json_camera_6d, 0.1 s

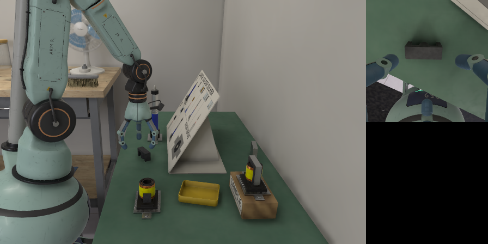R -154 70 1037, -3 94 34, 11 34 -93, 86, tips 0 -51 146, 44 25 146, -44 26 146. Base. Camera 501, 3 -94 -35
{"arm": {"position": [-0.154, 0.070, 1.037], "rotation": [0.993, -0.006, 0.115, 0.110, 0.343, -0.933], "gripper": 0.086, "thumb": [0.000, -0.051, 0.146], "index": [0.044, 0.025, 0.146], "middle": [-0.044, 0.026, 0.146]}, "base": [0.000, 0.000, 0.000]}

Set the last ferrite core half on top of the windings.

{"arm": {"position": [-0.156, 0.080, 1.045], "rotation": [0.994, 0.001, 0.107, 0.100, 0.349, -0.932], "gripper": 0.086, "thumb": [0.000, -0.051, 0.146], "index": [0.044, 0.025, 0.146], "middle": [-0.045, 0.026, 0.146]}, "base": [0.000, 0.000, 0.000]}
